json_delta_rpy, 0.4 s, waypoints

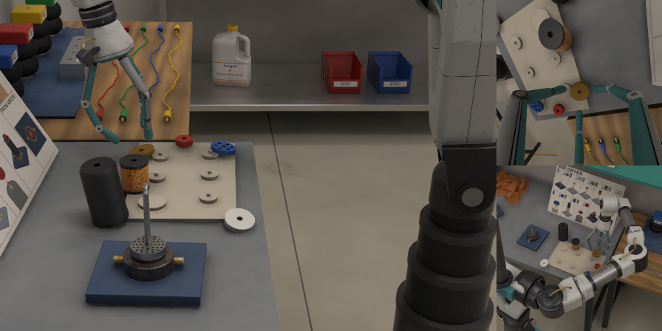R 563 -127 55, -25 0 -97, 74 -65 -19, 60, tips 0 -37 199, 32 18 199, -31 18 199. Base. Camera 250 1069 606, 8 -89 -45, -99 -10 2

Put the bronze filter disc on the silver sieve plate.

{"arm": {"position": {"x": -7.0, "y": 0.6, "z": -26.4}, "rotation": {"roll": -4.8, "pitch": -2.4, "yaw": -13.0}, "thumb": {"thumb_x": 0.0, "thumb_y": -0.2, "thumb_z": -0.2}, "index": {"index_x": -0.4, "index_y": -0.4, "index_z": 0.0}, "middle": {"middle_x": -0.1, "middle_y": -0.4, "middle_z": -0.8}}}
